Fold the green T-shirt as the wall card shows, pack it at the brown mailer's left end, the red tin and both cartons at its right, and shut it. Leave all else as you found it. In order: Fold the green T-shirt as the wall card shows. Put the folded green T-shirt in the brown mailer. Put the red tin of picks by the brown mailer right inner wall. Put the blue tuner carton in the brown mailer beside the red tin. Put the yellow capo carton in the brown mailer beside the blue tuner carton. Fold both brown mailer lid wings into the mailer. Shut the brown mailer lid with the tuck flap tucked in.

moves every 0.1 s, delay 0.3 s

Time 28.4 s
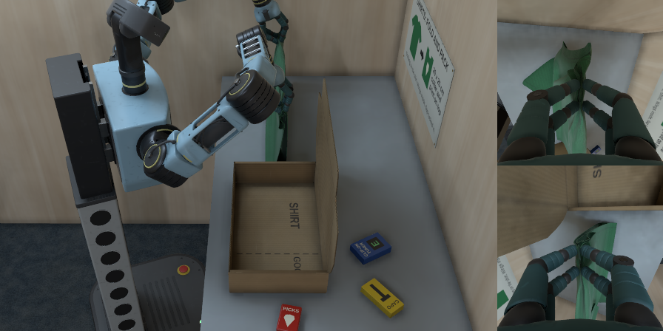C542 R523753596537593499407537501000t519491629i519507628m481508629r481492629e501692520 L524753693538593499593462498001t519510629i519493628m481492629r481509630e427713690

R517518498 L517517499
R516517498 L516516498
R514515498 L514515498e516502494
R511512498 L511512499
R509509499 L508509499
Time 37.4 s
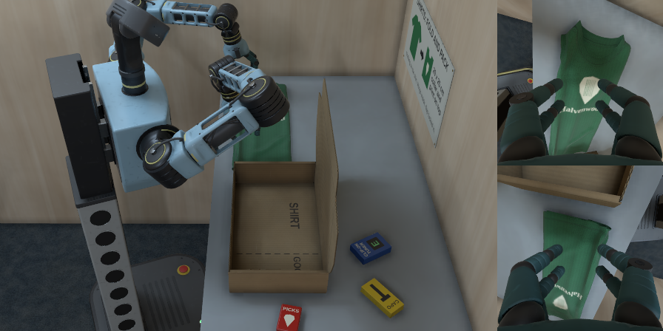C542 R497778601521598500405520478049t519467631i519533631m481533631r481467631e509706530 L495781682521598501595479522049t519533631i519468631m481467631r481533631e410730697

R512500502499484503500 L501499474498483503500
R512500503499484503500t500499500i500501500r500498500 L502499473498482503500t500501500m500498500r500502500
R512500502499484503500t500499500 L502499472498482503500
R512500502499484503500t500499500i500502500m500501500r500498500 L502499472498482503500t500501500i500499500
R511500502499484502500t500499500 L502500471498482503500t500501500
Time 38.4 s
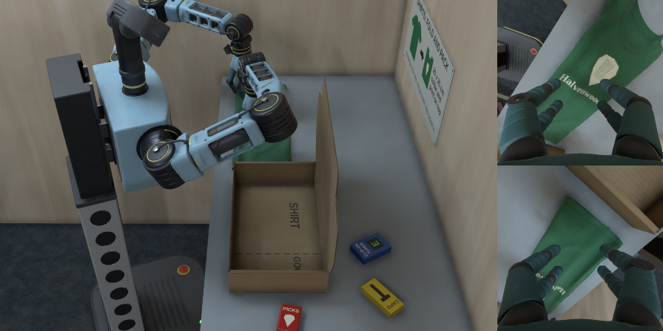C542 R507778604509600502422508438055t519465631i519535631m481535631r481465631e513712528 L497781661509600502575492565054t519535631i519465631m481465631r481535631e424724694

R509502501499484503500 L501500467498482503500t500501500e522489490
R508503501499484503500t500499500m500501500 L500500467498482503500i500499500m500499500r500501500
R508503500499485502500m500501500 L501499468498483502500i500499500
R506503499499486502500 L500499470498485502500r500501500
R505502499499489502500 L500499475499488502500
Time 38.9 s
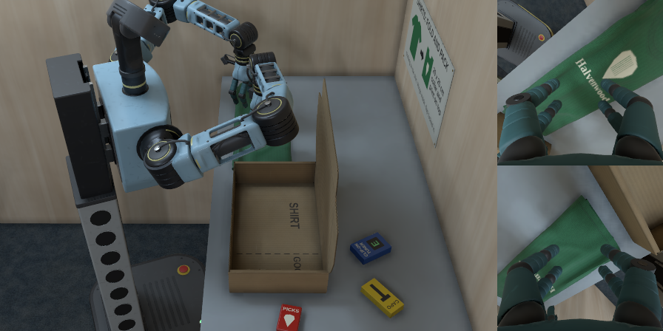C542 R511779605504600501439503421058t519463631i519537631m481537631r481463631e514716528 L497781648504600502556496583057t519537631i519463631m481463631r481537631e433720691

R503502499500491502500 L499500480499490502500
L499500487
R500500500500497500500
hold
L499499499
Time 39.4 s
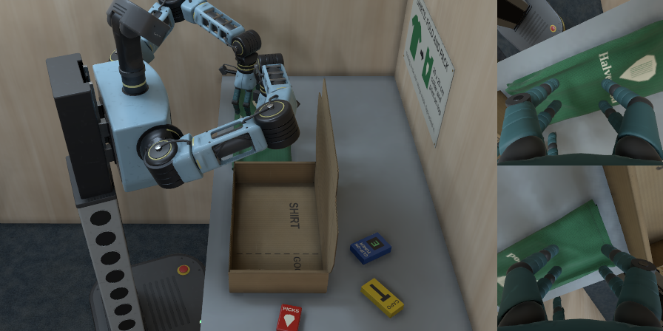C542 R514780605500600500455500411059t519462631i519537631m481537631r481463631e515718529 L498781637500600501538499593058t519537631i519463631m481463631r481537631e441717686

hold
hold
R500498498 L499498499
R499492499e499491500 L499492499e500492499
R499483499e499483500 L499483499e500484499
R499474499e499476500 L499473499e500476499
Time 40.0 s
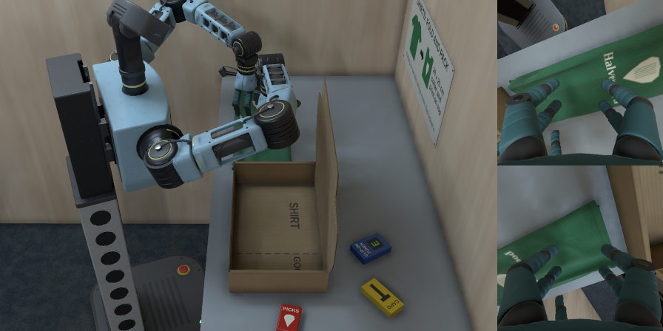C542 R514780606500600500457500410059t519462631i519537631m481537631r481463631e515719529 L497781635500600501535499593058t519537631i519463631m481463631r481537631e441717686

R499470499e500474500 L499469499e500474500
R499469499e500473500 L500469499e501473500
R499471499e500473500 L500471499e501473500
R500473499e500474500 L500473499e501473500
R500473499e500474500 L499474499e501474500
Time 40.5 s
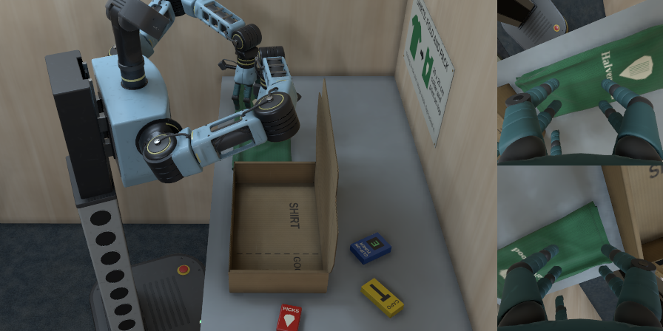C542 R514773605500600500457500410059t519462631i519537631m481537631r481463631e514712529 L497773635500600501536499593058t519537631i519463631m481463631r481537631e441711686

R499473499e500474500 L499474499e501474500
R499477499e501475501 L499477499e501475500
R499484499e501481501 L499484499e501480500
hold
hold
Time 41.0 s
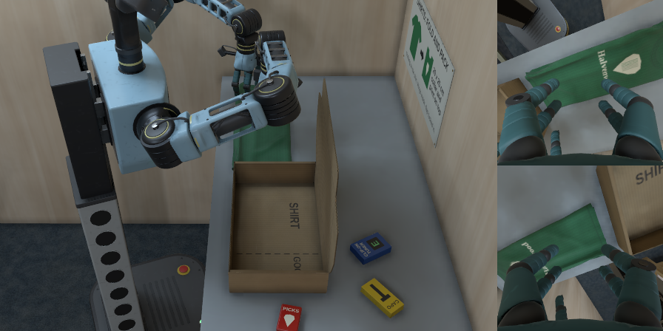C542 R514760605500600500457500410059t519462631i519537631m481537631r481463631e514698529 L497761635500600501536499593058t519537631i519463631m481463631r481537631e441697686

hold
hold
R499499499
B500505503
B499517510
B498532520
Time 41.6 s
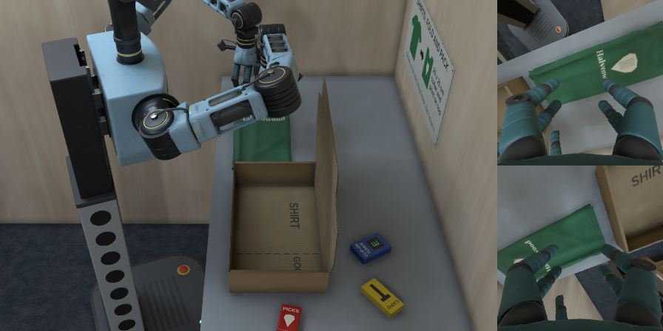C542 R515758606500600500457500410059t519462631i519537631m481537631r481463631e514695529 L497758635500600501536499593058t519537631i519463631m481463631r481537631e441694686

B497542526
B497544527
B497537522
B499522514
hold
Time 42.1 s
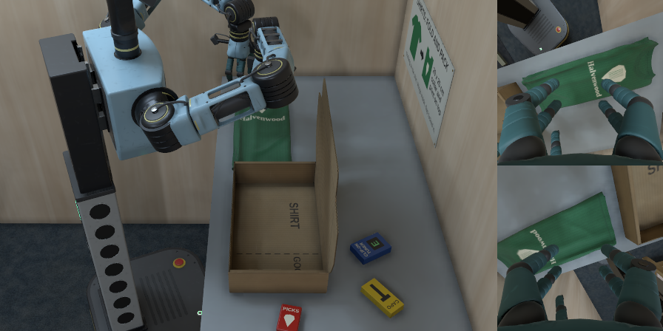C542 R509758619500600500461500408059t519462631i519537631m481537631r481463631e512695544 L490758648500600501531499595058t519537631i519463631m481463631r481537631e431694697

hold
hold
hold
hold
hold
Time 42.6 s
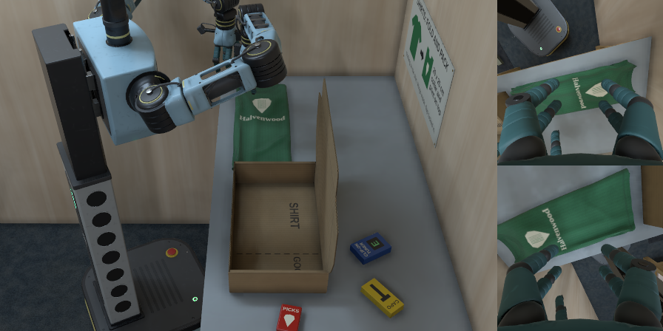C542 R502758633500600500465500406059t519462631i519537631m481537631r481463631e509695557 L482758661500600501527499596058t519537631i519463631m481463631r481537631e422694707

hold
hold
hold
hold
hold
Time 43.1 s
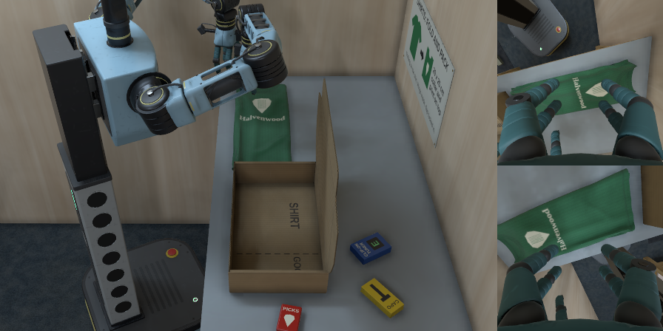C542 R501758634500600500465500406059t519462631i519537631m481537631r481463631e509695558 L482758662500600500527500596058t519537631i519463631m481463631r481537631e421694707

R506502503500498500500 L501502497500499500500
R513506506500496500500 L504506493500497500500
R523511510500493500500 L508511489500495500500
R528516513500491500500 L511515487500493500500
R532520515501488500500 L512520485500492500500
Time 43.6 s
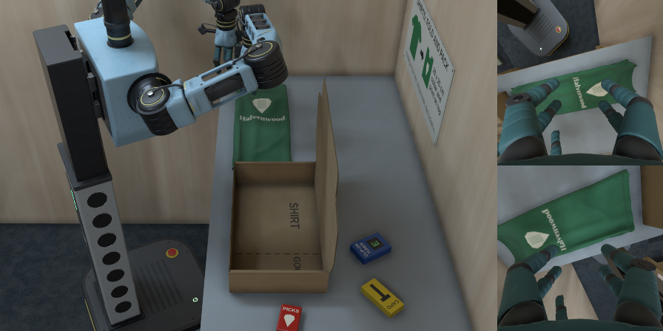C542 R502758634500600500466500406059t519462631i519537631m481537631r481463631e509695558 L482758661500600501527499596058t519537631i519463631m481463631r481537631e422694707

R532524516501487499500 L513523484500491499500
R528527516501486499500 L512527484500490499500
R523529515501487499500 L512529485500490499500
R516532513501488499500 L511531487499491499500
R510534512501490499500 L511533488499492499500
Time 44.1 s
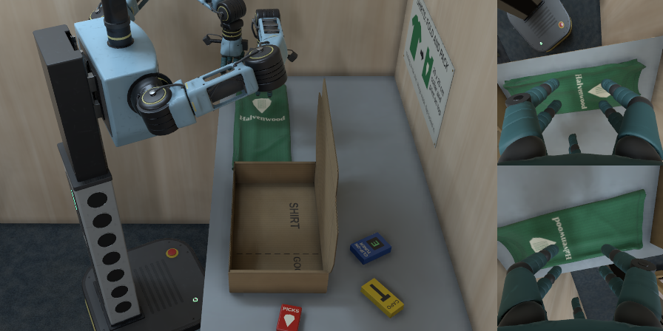C542 R514765639499600500479499402059t519462631i519537631m481537631r481463631e509702563 L487765656499600501517500598058t519537631i519463631m481463631r481537631e429696704

R505537511501492499500 L510536489500494499500
R502539510 L509539489500496500500
R500542508500497499500 L508541490500497500500
R500542506500498499500 L506542493
R500540503 L503540496e512517492
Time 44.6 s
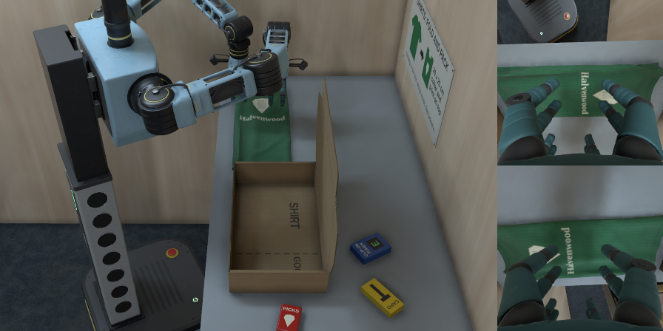C542 R521778645500600500495500400059t519462631i519537631m481537631r481463631e507710571 L492778651500600500504500600058t519537631i519463631m481463631r481537631e437701700

R499537501501499500500 L501537498500499499500
R498530500 L500530499
R499524499 L499524499
R500514499 L499514499
hold
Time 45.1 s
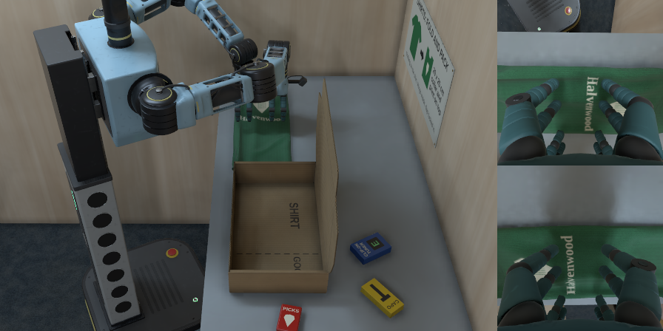C542 R521796648500600500498500400059t519462631i519537631m481537631r481463631e504720576 L494796649499600500502500600058t519537631i519463631m481463631r481537631e443709696

R499501499
hold
hold
hold
L499500499
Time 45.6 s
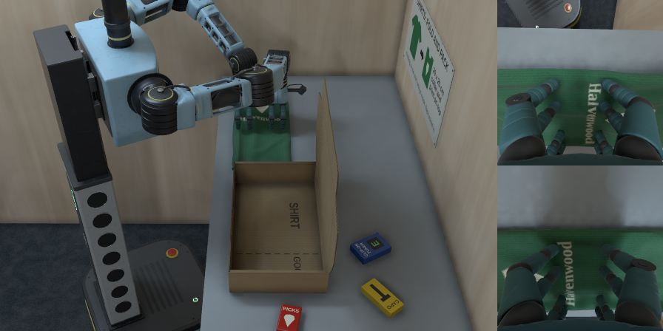C542 R521802648500600500499500400059t519462631i519537631m481537631r481463631e503724577 L494802648500600500501500600058t519537631i519463631m481463631r481537631e445712695

R499501499 L499501499
R499502499 L499503499
R499503499 L500503499
L500503500
R499502499 L499503500
R499502499 L499503499
R499503499 L499503499
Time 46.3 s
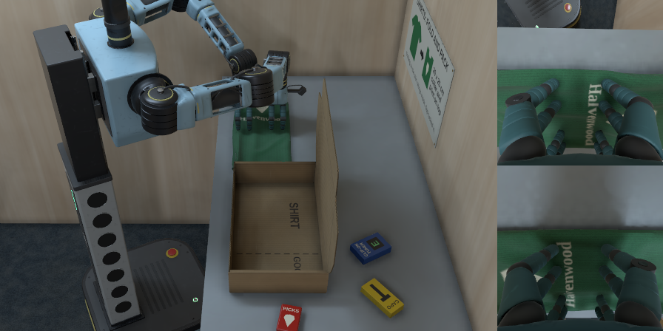C542 R521803648500600500499500400059t519462631i519537631m481537631r481463631e503725577 L494803648500600500501500600058t519537631i519463631m481463631r481537631e445713695

L499503499
R499502499 L499503499
R499502499
R499503499 L499502499
R499503499 Lt500501500i500499500m500499500
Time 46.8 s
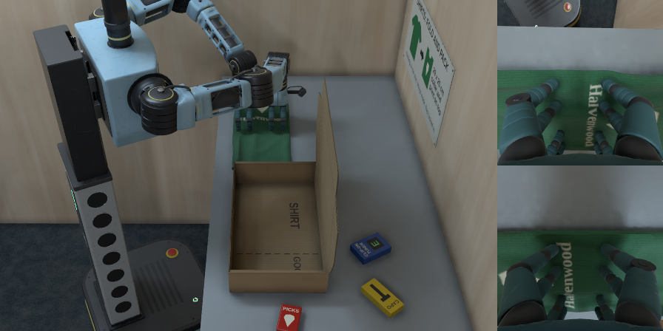C542 R521804648500600500499500400059t519462631i519537631m481537631r481463631e503725577 L494804649500600500501500600058t519537631i519463631m481463631r481537631e445713695

R499503499
hold
Ri500501501m500501500
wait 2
R500502499 L499502499
hold
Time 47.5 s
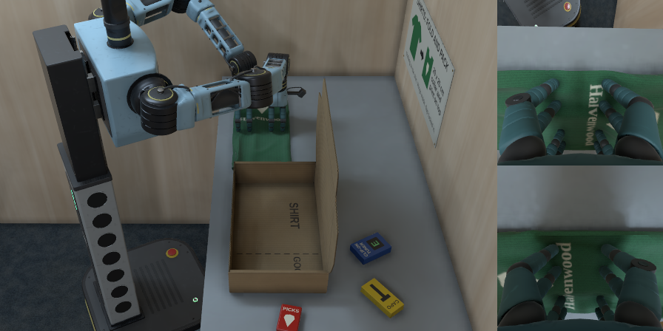C542 R521805648500600500499500400059t519462631i519538631m481538631r481462631e502726578 L494805648500600500501500600059t519538631i519463631m481463631r481538631e445714694

R501502498 L498502499t499501500i500498499m500498500
R502502498 L497502500
Rm500501501 L497502500
R503503499r500499501 L497502500
Rt500504500i500494500m500494500r500506500 Lt501496500i500506500m500506500r500494500
R502502499t500511499i500484498m500484498r500516498 Lt501488498i500519498m500518497r500482497
Rt500517497i500474494m500474494r500526494 L498502499t501481496i500529494m500529493r500472493
Rt500515497i500477495m500477495r500523495 Lt500483497m500525494r500475494
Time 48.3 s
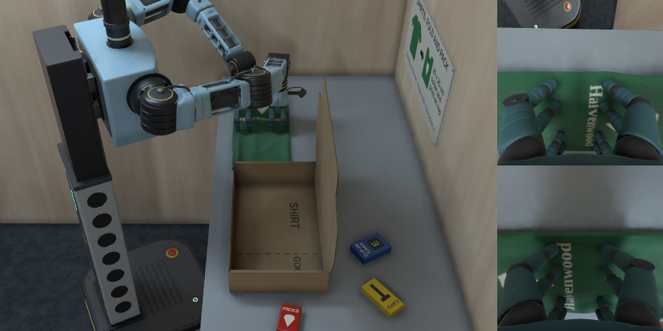C542 R522805648500600500499500400059t518462631i519538631m481538631r481462631e502726578 L494805648500600500501500600061t518538631i519461630m481462631r481538631e445714695

Rt500508499i500487497m500487497r500513497 L499502499t500491498i500514496m500515496r500485496
Rt500498501i500503501m500503501r500497501 Lt500503502i500497502m500496502r500503502
Rt500490503i500515504m500515504r500485504 Lt500512503i500483505m500483505r500517505
Rt500488502i500518504m500518504r500482504 Lt500514503i500480505m500479505r500520505
Rt500488502i500518503m500518503r500482503 L499501500t500513502i500483503m500480503r500520503
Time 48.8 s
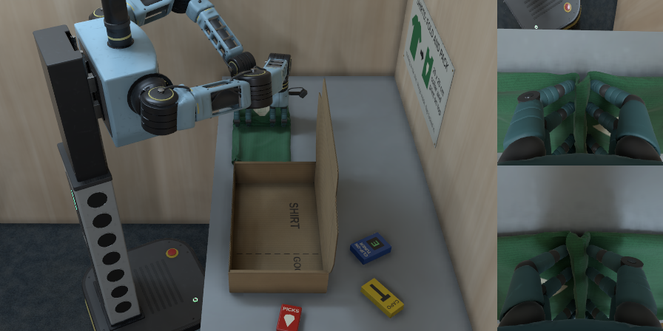C542 R522805648500600500499500400020t518479628i519515627m481515627r481485627e502726578 L493806648500600500501500600016t519519628i519487626m481488626r481513626e445714695

R500502499t500491500i500515501m500514501r500486501 Lt500510501i500487501m500484501r500516501
Rt500494501i500511501m500511501r500489501 Lt500507501i500490501m500487501r500513501
Rt500496500i500508500m500508500r500492500
Rt500504500i500493500m500494500r500506500 Lt500496500i500507500m500506500r500494500
Rt500516497i500475495m500475495r500525495 Lt500484497i500525495m500524495r500476495
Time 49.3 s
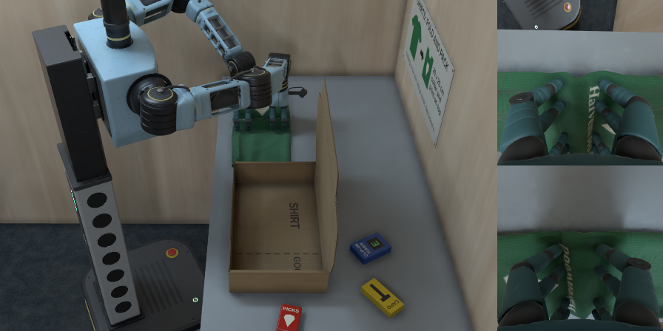C542 R522805648500600500499500400053t518465631i519534631m481534631r481466631e502726578 L493805648500600500501500600052t519535631i519467631m481466631r481534631e445714695

Rt500526494i500461488m500461488r500539488 Lt500474493i500538487m500538488r500462488
Rt500527492i500460484m500460484r500540484 Lt500473491i500538484m500539484r500461484
Rt500520494i500474489m500474489r500527489 Lt500481495i500525490m500526490r500475490
Rt500508499i500492499m500489497r500511497 Lt500494500i500506500m500510498r500490498
R499501498t500503501i500499502m500494500r500505500 L499500499t500498502i500500503m500505501r500496501
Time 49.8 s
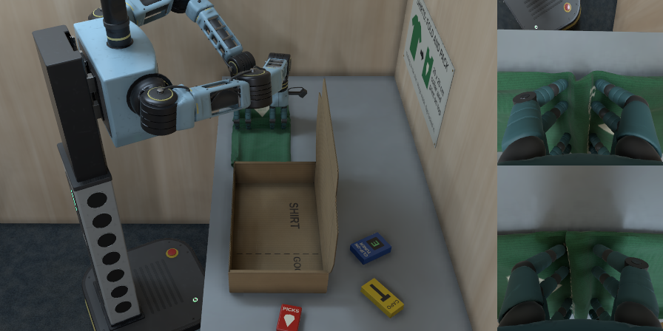C542 R522805648500600500499500400015t518482628i519512626m481513626r481487626e502726578 L493806648500600500501500600014t519518627i519489626m481487626r481512626e445714695

Rt500501501i500501502m500497501r500502501 L499502499t500499501i500499502m500502501r500498501
R500503499t500500501i500502502m500499501r500500501 Lt500500501i500498502m500500501r500499501
Rt500499501i500503502m500501501r500499501 Lt500501501i500497502m500499501r500500501
Ri500504503m500502502r500498502 Lt500502502i500496503m500498502r500502502
Rt500498501i500504502m500503502r500497502 Li500496503m500497502
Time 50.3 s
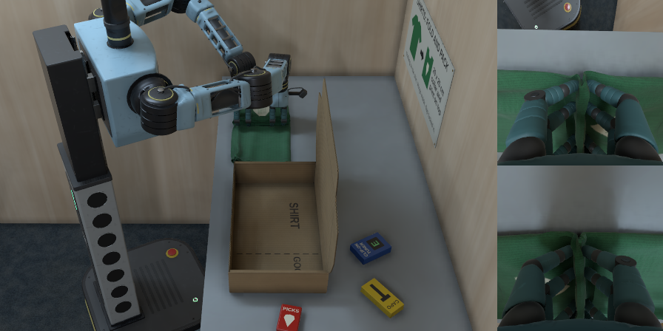C542 R522805648500600500499500400007t518486628i519509627m481511627r481489627e502726578 L493805648500600500501500600006t519514628i519492627m481489628r481511628e445714695

Ri500505502m500503502r500497502 Lt500503502i500495502m500496502r500503502
Rt500494502i500508502m500507502r500493502 Lt500506501i500492502m500492502r500507502
R500503499t500490502i500513502m500512502r500488502 Lt500510501i500487502m500488502r500512502
Rt500490502i500514502m500513502r500487502 L499503501t500511501i500487501m500487501r500513501
R500503499t500490501i500513502m500513502r500487502 Lt500510501i500488501m500488501r500513501
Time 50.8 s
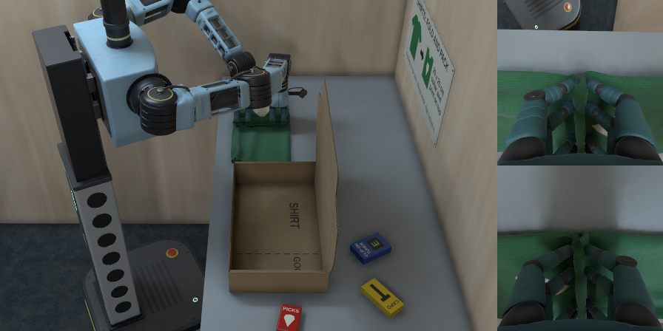C542 R522805648500600501499501400013t518484630i519513629m481513629r481487629e502726578 L493805648500600500501500600013t518516630i519487630m481486629r481513629e445714695

Rt500492500i500511501m500512501r500489501 L499503501t500508501i500490501m500489501r500512501
R500503499t500494500i500509501m500510501r500490501 L500502500i500492500m500491501r500510501
Rt500496501i500508501m500509501r500492501 Li500493500m500493501r500508501
Rt500503499i500495499m500495499r500505499 Lt500497500i500506499m500505500r500495500
R500502498t500514497i500478494m500478494r500522494 Lt500485496i500523494m500522494r500478494
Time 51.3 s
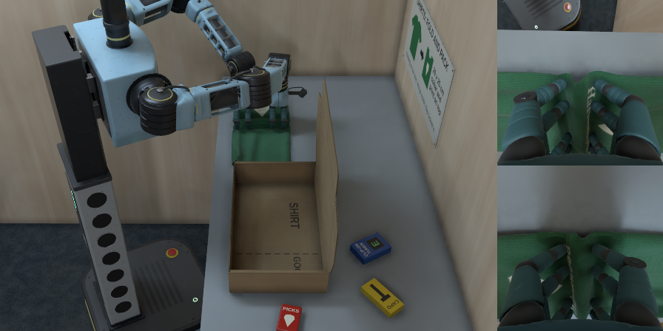C542 R522805648500600500499500400038t518472631i519527631m481526631r481474631e502726578 L493805648500600500501500600038t518528631i519473631m481473630r481527630e445714695

Rt500524492i500465486m500464486r500535486 Lt500476492i500537486m500535486r500465486
Rt500524491i500464483m500464483r500535483 Lt500475490i500536483m500536483r500464483
R500501499t500517493i500476488m500476488r500524488 L499501499t500484494i500524489m500524489r500476489
R499501499t500508498i500488496m500484494r500515494 Lt500492498i500511496m500514495r500485495
Rt500504501i500495500m500491498r500508499 L499501499t500496500i500505499m500508498r500492498
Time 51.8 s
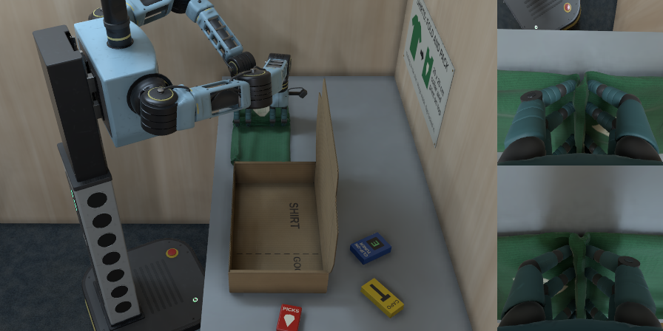C542 R522806648500600500499500400005t518487627i519508625m481510626r481490626e502726578 L493806649500600500501500600004t518513627i519492625m481489626r481511626e445714695

Rt500501501i500499501m500495499r500505500 L499502500t500498501i500502500m500505499r500495499
R500502499t500500501i500501501m500497500r500503500 L499503500t500500501i500500501m500502500r500498500
R500503499t500500501i500502502m500499501r500501501 Lt500501501i500498502m500500501r500500501
Rt500499501i500503502m500500501r500499501 Lt500501501i500497502m500499501r500501501
Rt500498501i500504502m500501501r500499501 Lt500502501i500497502m500498501r500502501
Rt500498501m500502501r500498501 Lt500502501i500497501m500498501r500502501
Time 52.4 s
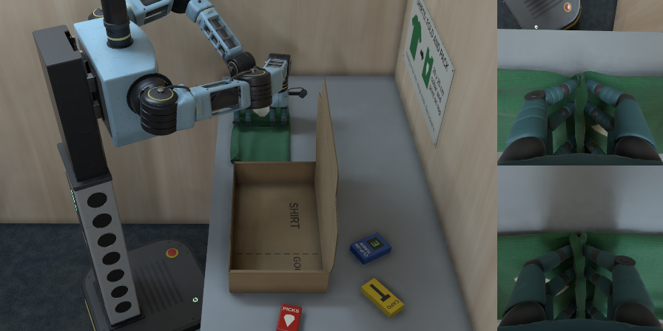C542 R522805648500600500499500400006t518486629i519509627m481511628r481489628e502726578 L493805648500600500501500600006t518513629i519491628m481489628r481511628e445714695

R500503499t500497502i500506502m500504502r500496502 Lt500503502i500495502m500496502r500504502
Rt500495502i500508502m500507502r500493502 Lt500505502i500492502m500494502r500506502
Ri500508502m500508502r500493502 Lt500505502i500492502m500493502r500507502
R500503499t500495501i500508502m500508502r500492502 L499503500t500506501i500492502m500493502r500507502
Rt500495501i500507502m500508502r500493502 Lt500506501i500493501m500493501r500507502
R500503499t500499500i500502501m500503501r500497501 L500503500t500502501i500498501m500497501r500503502
Rt500503499i500496499m500496499r500504499 Lt500497499i500505499m500504499r500497499
